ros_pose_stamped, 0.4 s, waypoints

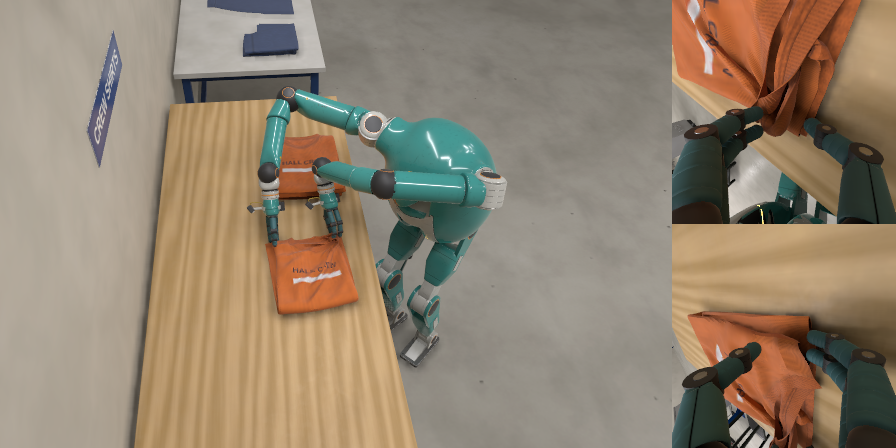R 518 -287 842, 35 45 -82, -49 -66 -57, 50, tips 0 -34 145, 12 33 146, -12 33 146. L 345 -166 844, 23 48 -85, -36 -77 -53, 45, tips 0 31 145, 12 -31 146, -12 -31 146. Base. Camera 1420 797 2375, -52 -46 -72, -68 73 3
right_pose: {position: {x: 0.5184, y: -0.2870, z: 0.8421}, orientation: {x: -0.905, y: 0.303, z: -0.100, w: 0.281}}
right_gripper: {position: 0.0501}
right_thumb: {thumb_x: 0.0000, thumb_y: -0.0342, thumb_z: 0.1454}
right_index: {index_x: 0.0115, index_y: 0.0331, index_z: 0.1464}
right_middle: {middle_x: -0.0115, middle_y: 0.0329, middle_z: 0.1464}
left_pose: {position: {x: 0.3446, y: -0.1656, z: 0.8435}, orientation: {x: -0.939, y: 0.208, z: -0.063, w: 0.268}}
left_gripper: {position: 0.0448}
left_thumb: {thumb_x: 0.0000, thumb_y: 0.0312, thumb_z: 0.1450}
left_index: {index_x: 0.0115, index_y: -0.0306, index_z: 0.1460}
left_middle: {middle_x: -0.0115, middle_y: -0.0309, middle_z: 0.1462}
base: {forward: 0.0000, left: 0.0000, turn_left: 0.000}

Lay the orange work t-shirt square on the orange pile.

right_pose: {position: {x: 0.5072, y: -0.3013, z: 0.8922}, orientation: {x: -0.929, y: 0.311, z: -0.071, w: 0.190}}
right_gripper: {position: 0.0504}
right_thumb: {thumb_x: 0.0000, thumb_y: -0.0340, thumb_z: 0.1452}
right_index: {index_x: 0.0115, index_y: 0.0340, index_z: 0.1461}
right_middle: {middle_x: -0.0115, middle_y: 0.0339, middle_z: 0.1464}
left_pose: {position: {x: 0.3342, y: -0.1788, z: 0.8931}, orientation: {x: -0.961, y: 0.214, z: -0.041, w: 0.172}}
left_gripper: {position: 0.0504}
left_thumb: {thumb_x: 0.0000, thumb_y: 0.0346, thumb_z: 0.1453}
left_index: {index_x: 0.0115, index_y: -0.0322, index_z: 0.1465}
left_middle: {middle_x: -0.0115, middle_y: -0.0324, middle_z: 0.1467}
base: {forward: 0.0000, left: -0.0001, turn_left: 0.000}
